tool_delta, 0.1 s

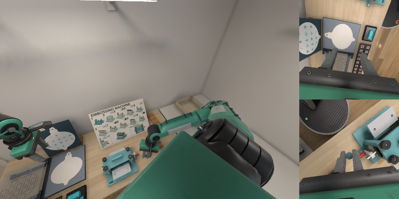R -25 719 269, -25 94 -23, -97 -25 3, 17. L -495 510 208, 0 100 0, 43 0 -90, 59. Base. Camera 843, 0 66 75, 100 0 0

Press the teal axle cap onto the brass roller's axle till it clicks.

R493505496496495482483 L500500500 B500500500
